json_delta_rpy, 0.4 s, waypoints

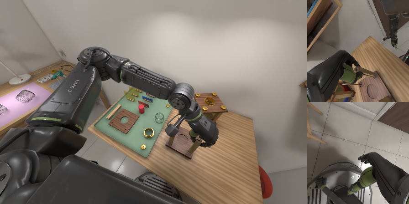R -63 -312 445, 37 52 -77, -37 -67 -64, 96, tips 15 -12 123, 21 106 124, 4 106 125, -13 107 122, -28 104 102. L 295 -94 1018, 5 -6 -100, 24 97 -5, 6, tips 15 -31 124, 16 -59 126, 6 -45 63, -11 -43 56, -22 -42 51. Base. Head 19 48. Camera 95 24 1424, 63 22 -74, 32 -95 0

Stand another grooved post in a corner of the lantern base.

{"right": {"rotation": {"roll": -0.1, "pitch": 0.0, "yaw": 0.0}, "index": {"index_x": 0.0, "index_y": -0.1, "index_z": 0.0}, "ring": {"ring_x": 0.0, "ring_y": -0.1, "ring_z": 0.0}}, "left": {"position": {"x": 0.8, "y": 0.5, "z": -11.2}, "grip": 0.00, "thumb": {"thumb_x": 5.6, "thumb_y": -34.2, "thumb_z": -15.2}, "index": {"index_x": 6.6, "index_y": 33.3, "index_z": -17.5}, "middle": {"middle_x": 0.0, "middle_y": 0.0, "middle_z": -0.1}, "ring": {"ring_x": -0.2, "ring_y": -0.3, "ring_z": -0.1}, "little": {"little_x": 0.4, "little_y": 0.0, "little_z": -0.1}}, "base": {"forward": 0.0, "left": -0.1, "turn_left": 0.0}}
